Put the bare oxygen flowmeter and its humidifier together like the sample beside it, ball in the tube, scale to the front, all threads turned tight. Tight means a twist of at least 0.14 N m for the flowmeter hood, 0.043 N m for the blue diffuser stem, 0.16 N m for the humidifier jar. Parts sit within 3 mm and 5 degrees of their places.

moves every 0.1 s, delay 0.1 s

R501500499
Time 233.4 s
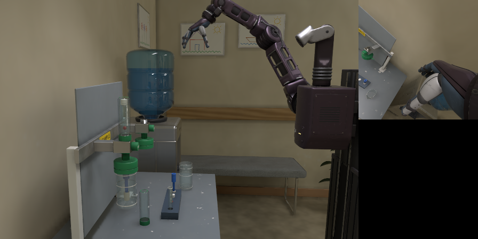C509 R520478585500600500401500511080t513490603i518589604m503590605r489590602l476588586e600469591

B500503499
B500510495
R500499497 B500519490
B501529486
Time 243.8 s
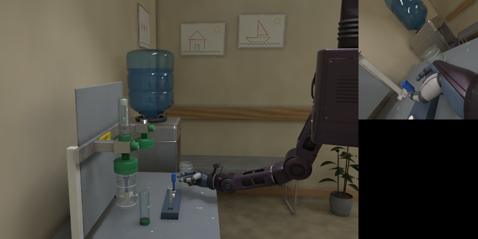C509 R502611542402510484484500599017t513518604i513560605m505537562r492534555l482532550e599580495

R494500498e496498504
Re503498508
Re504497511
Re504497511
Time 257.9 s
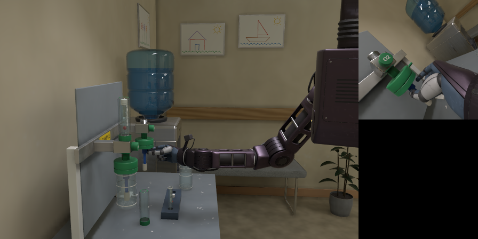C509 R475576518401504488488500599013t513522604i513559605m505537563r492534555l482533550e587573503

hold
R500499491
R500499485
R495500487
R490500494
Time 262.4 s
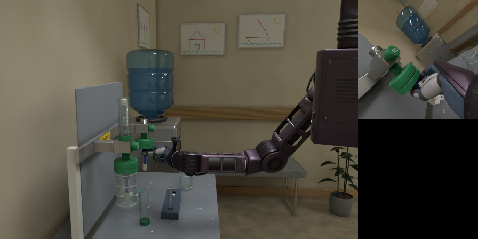C509 R472577517402507520520500598008t513524605i513553606m505537563r492534555l482533550e575572488

Rt500501499i500497499
Rt501509497i501491496m500500499r500500499
Rt502519494i503485493m500500497r500500497l500500498
Rt503524492i504481492l501500498
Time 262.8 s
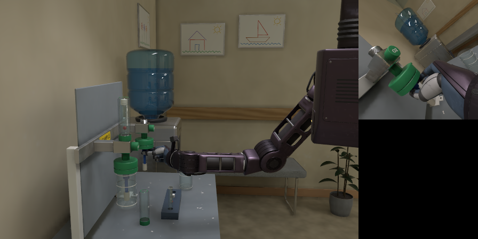C509 R472577518403508521521500598007t512524604i513550605m505537562r492534555l482533550e575572488

R500499499500496500500m500500497
R501499501500491500500t502522492m500500497r500500498l501501498
R501500503500481500500r500500498e518502528
R500500504500472501500m500500497r500500498l500500498
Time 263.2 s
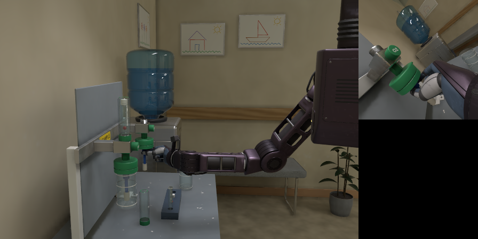C509 R472576517401508513513501599005t512525604i513550605m505537558r492534552l483534547e579573493

R500499505501467501500t502521493r500500498l500500498
R499499505501466500500
R498499504500465500500t502521492m500500498r500500498l500500498
R497499504500464500500
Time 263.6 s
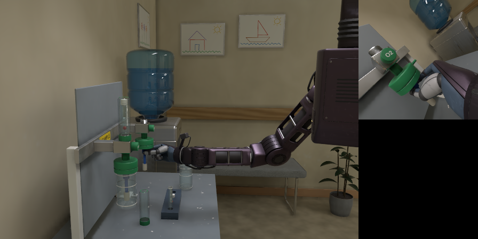C509 R471576518405507471471500596006t513524605i513549605m505537556r492534550l482534545e586569509

R497499503500464499500
R498500503500465499500i503484493m500500498r499501499l500501499
R499500503500468499500
R500499503500473500500
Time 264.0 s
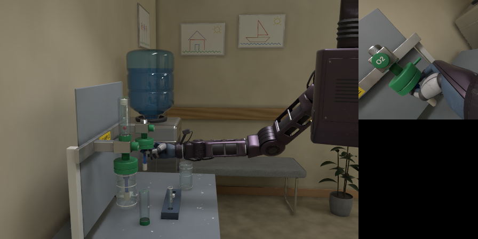C509 R470577518428507431431500572005t513525605i514548605m505537554r492534548l482534543e579563512

R502498504500483500500
Rt501521492m500501499r500501499
hold
hold
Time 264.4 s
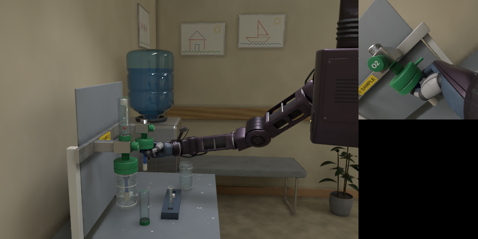C509 R470577517443507418418501557004t513526604i515548605m505538553r491535547l482535543e572557513

hold
R503499504500497500500
R503499505500495500500
hold
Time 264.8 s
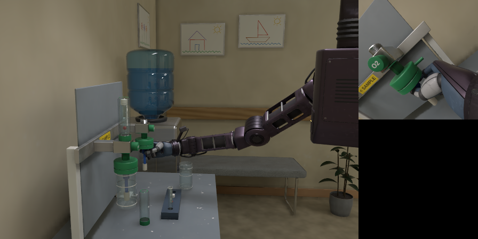C509 R470577517446507416416501554004t513527604i515548605m505538552r492535547l482535543e569555512

hold
hold
Rt502516494i501488495r500501500
R505498507t500505499i500496499
R508498511t500499500i500501500r500499500
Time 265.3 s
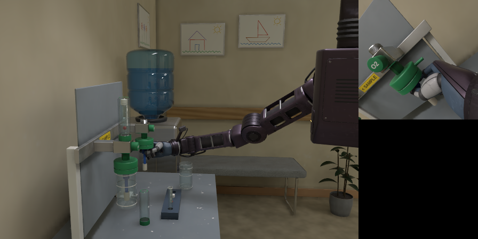C509 R470577517447508416415500553005t513526604i514548605m505538552r492536547l482535543e569554512

R512499515t500497500i500503500r500499500
R520504516500504500500t500497499i500503499
R528511512501508500500t500486499i500517500m500498503r500500503l500499501
R539519509501514499500t500475500i499528501m500500505r500499503l500498505e564536512
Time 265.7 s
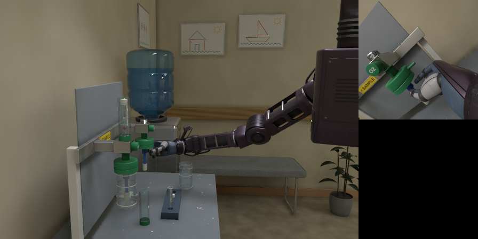C509 R477578524443508418418500558013t513520604i514555605m505538553r492535548l482534543e578559516

R548524508501518498500t500476500i499527500m500500505r500499506l500499504
R553528509501521498500i499516500m500500505
R555529512502522499500m500500504l500500501
R553529514502522499500i499502500m500499504r500500502l500500501
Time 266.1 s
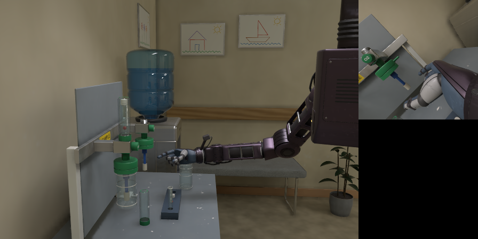C509 R496589528423511437436501577050t513497604i513582606m505537560r492534553l482533547e605572516

R552529517501521498500l500500501
R549529521501520498500r500500502l501500501
R548529525501518498500l501500502
R544527531501516499500
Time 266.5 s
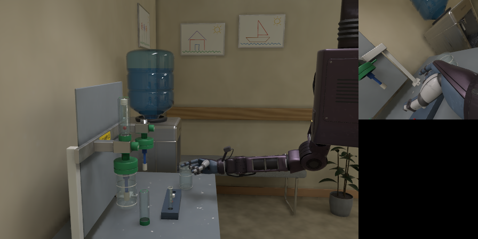C509 R516601537410515460460501592050t513496604i512582606m505536562r492534555l482533549e622579504

R539525537501515499500
R532521545501514499500
R523516550501512499500e488499503
R511509550501509499500
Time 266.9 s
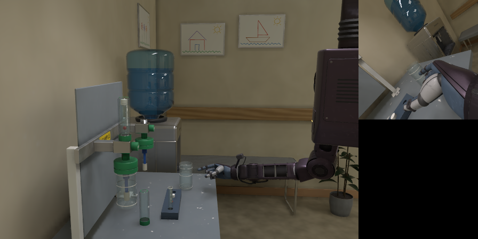C509 R530609555404517478477500597050t513496604i512582605m505536562r492534556l482533550e622581498

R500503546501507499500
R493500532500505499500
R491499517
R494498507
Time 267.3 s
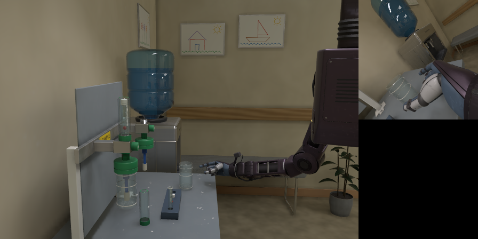C509 R529610569403518484484500599050t513496604i512582605m505536562r492534556l482533550e613579505

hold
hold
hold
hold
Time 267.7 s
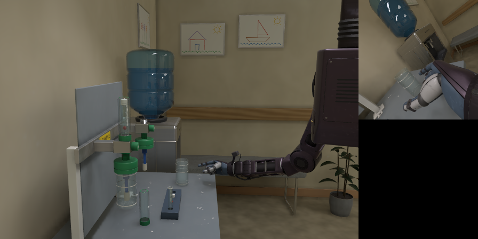C509 R528610570403518485484500599050t513496604i512582605m505536562r492534556l482533550e612578505

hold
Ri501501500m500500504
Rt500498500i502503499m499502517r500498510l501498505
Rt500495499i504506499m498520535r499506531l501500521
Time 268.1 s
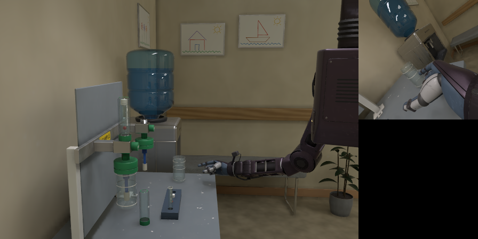C509 R528610570403518485484500599051t513496604i513583605m505536568r492533558l483533551e612578505

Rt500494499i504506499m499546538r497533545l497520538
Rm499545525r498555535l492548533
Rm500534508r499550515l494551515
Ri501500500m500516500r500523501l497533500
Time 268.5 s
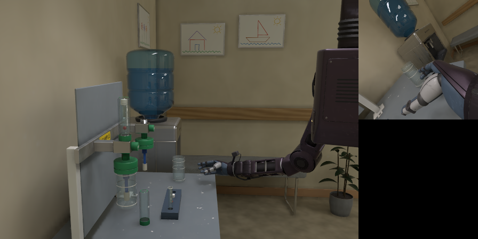C509 R528610570403518485484500599080t513490603i517589604m503582606r489580604l477572592e612578505

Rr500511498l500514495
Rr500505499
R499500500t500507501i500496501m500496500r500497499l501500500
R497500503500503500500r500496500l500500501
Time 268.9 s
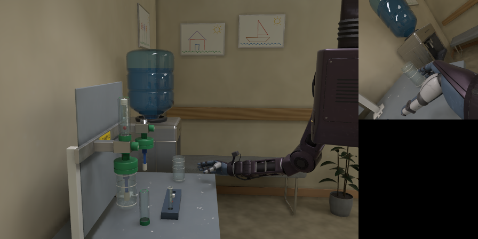C509 R528610570403518485484500599080t513491604i518588605m503588605r489588602l477585587e612578506

R495501508500507500500i500494501m500495500r500495500
R491501516501514500500t500504501i500498501m499500500r500498500l500498501
R488501522501520500500t500509502i500495501m500498500
R486499525500524501500t499500500i500499500m500498500
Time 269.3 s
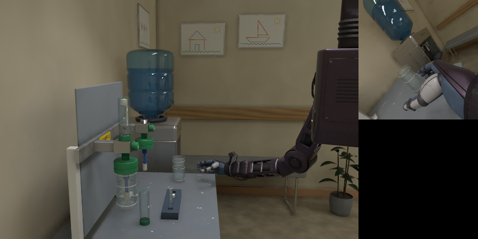C509 R525611576402517501501499600072t513499605i518583606m503585605r490583602l477582589e603579503

R487499524500524500500
R488499518500518500500t500495499
R489499510500511500500
R493499504
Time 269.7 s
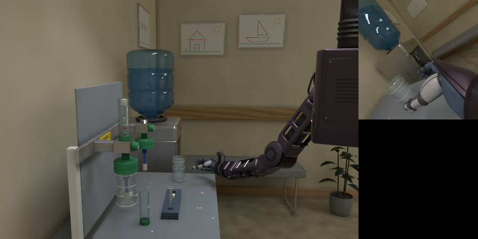C509 R521610585405517525525500597073t513497605i518582606m503583605r490583602l477581589e586574501

hold
hold
hold
hold
hold
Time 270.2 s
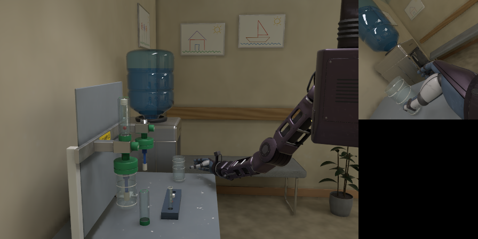C509 R520610586405517526527500596073t513496604i518582606m503583605r490583602l477581589e584573501

R504499499500501500500 B501499502
R509499499 B503497505
R514499499500502500500 B505495509
R518500500500503500500 B507494513
R522500499500504500500 B508493516
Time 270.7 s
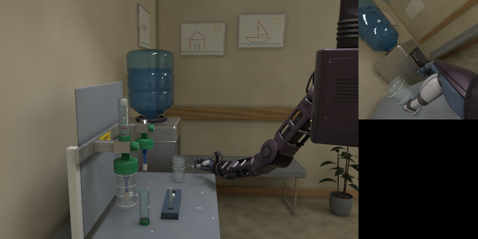C509 R520610586405517527527500596073t513496604i518582606m503583605r490583602l477581589e585576500

R526500499500504500500 B510492518
R530499499500504500500 B511491520
R532499499500504500500 B511490521
R532499499500505500500 B511490522
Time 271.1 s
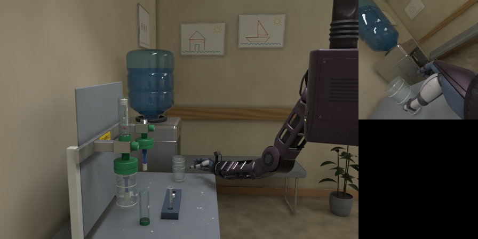C509 R520610586405517526527500596073t513496604i518582606m503583605r490583602l477581589e587581498

R532499498500505500500 B512490522
R530499498501505500500 B511490521
R527500499501504500500 B510491519
R525499499500504500500 B509492517
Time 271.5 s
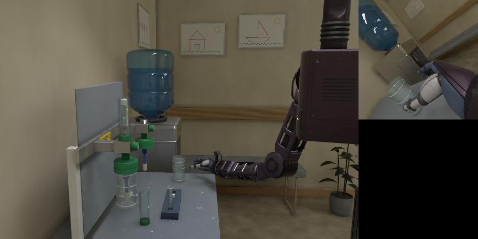C509 R520610586405518526527500596073t513496604i518582606m503583605r490583602l477581589e588584498

R522499499500503500500 B508494514
R516499499500502500500 B506495511
R511499499 B504497507
R506499499500501501500
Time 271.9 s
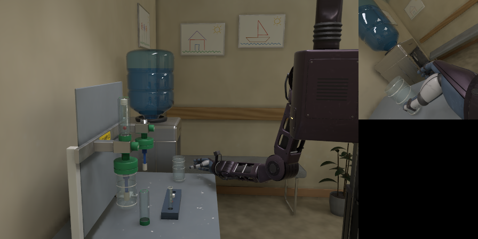C509 R520610586405518526527500596073t513496604i518582606m503583605r490583602l477581589e590585498

hold
hold
hold
hold
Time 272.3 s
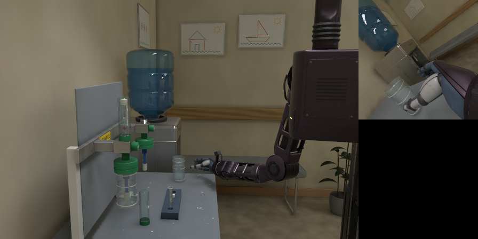C509 R520610586405517527527500596073t513496604i518582606m503583605r490583602l477581589e589585498

R495500501
R490501502
R480503504
R473505506
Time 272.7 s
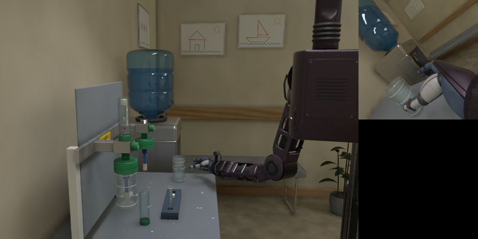C509 R518611586405517527527500596073t513496604i518582606m503583605r490583602l477581589e584584499

R468505507
R468505507t500505500i500497500m500495500r500495500l500495502
R475504505
R483502503t500505500i500497500m500495500r500495500l500495502
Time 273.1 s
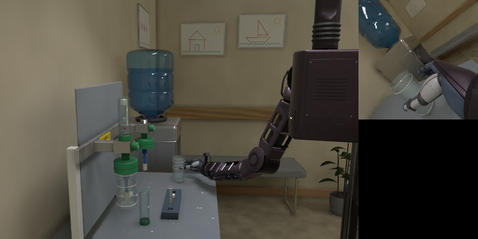C509 R506613590405517527527500596069t513499605i518580606m503580605r490580602l477578590e570578504

Rt500505500i500497500m500495500r500495500l500495501
Rt500505500i500497500m500495500r500495500l500495500
R501500499t500505500i500497500m500495500r500495500
Rt500505500i500497500m500495500r500495500l500497500
